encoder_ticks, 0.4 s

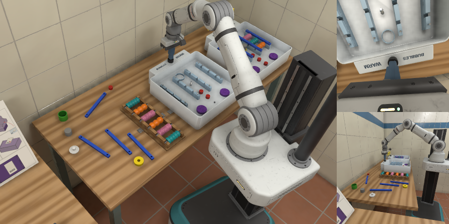R joints 94 52 77 0 51 -10, 11 -647 128, 0 1 -100, 100 10 0, 0. Torso joints 553. Base. Camera 796 485 1255, -38 -54 -75, -85 51 7
3122,2645,2923,2051,2628,1934,0,553,0,0,2048

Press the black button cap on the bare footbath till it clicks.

3121,2663,2918,2051,2617,1934,0,553,0,0,2048
